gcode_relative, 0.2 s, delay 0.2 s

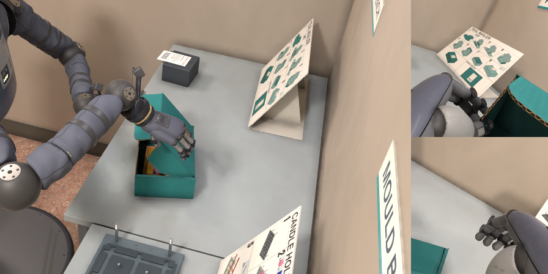R 569 -227 990, 14 24 -96, 97 -22 8, 57, tips 15 11 124, 21 82 126, 4 82 125, -13 83 122, -27 84 109. L 543 54 884, 84 -47 -27, -54 -81 -25, 1, tips 20 -40 125, 24 -59 127, 5 -53 126, -10 -43 56, -22 -42 51. Base. Camera 467 -1247 1838, 14 77 -62, 99 -9 11

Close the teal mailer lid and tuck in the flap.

T1 G91 G1 X-11.5 Y42.9 Z1.2 A-2.7 B2.5 C2.1 S56.9
T2 G91 G1 X0.0 Y0.0 Z0.0 A0.0 B0.0 C0.0 S0.0
